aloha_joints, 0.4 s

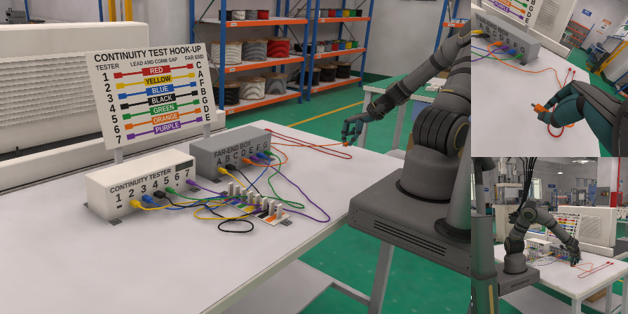R joints 100 33 56 122 27 31 -67, 384 -185 74, 0 35 -94, 100 0 0, 1, tips 15 30 104, 13 49 105, 5 37 53. Torso joints 513. Base. Camera -224 1027 525, 63 -68 -37, -73 -69 3
[1.753, 0.571, 0.979, 2.122, 0.474, 0.537, -1.175, 0.01, 0.015, 0.030, 0.104, 0.013, 0.049, 0.105, 0.005, 0.037, 0.053, 0.513, 0.000, 0.000, 0.000]

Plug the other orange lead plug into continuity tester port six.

[1.755, 0.570, 0.980, 2.124, 0.475, 0.537, -1.176, 0.00, 0.015, 0.040, 0.101, 0.015, 0.039, 0.102, 0.005, 0.038, 0.053, 0.513, -0.010, 0.056, 0.002]
